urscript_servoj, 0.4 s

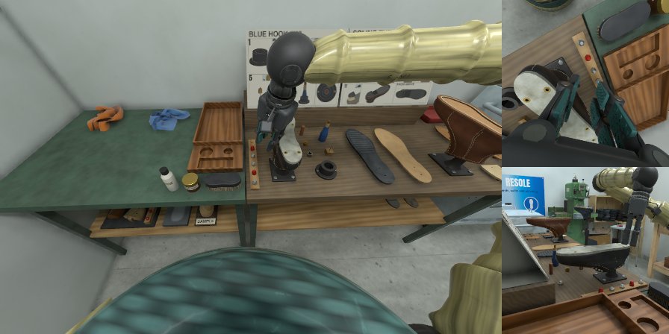R joints 119 36 86 129 104 79 -55, 532 13 178, 22 12 -97, 51 83 22, 29. Torso joints 455. Camera 128 10 501, 66 9 -75, 13 -99 0
servoj([2.0843, 0.6220, 1.5048, 2.2450, 1.8126, 1.3870, -0.9531])
rq_move(189)
set_torso([0.455])

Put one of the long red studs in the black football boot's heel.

servoj([1.9567, 0.5008, 1.4566, 2.1731, 1.8279, 1.4144, -1.4666])
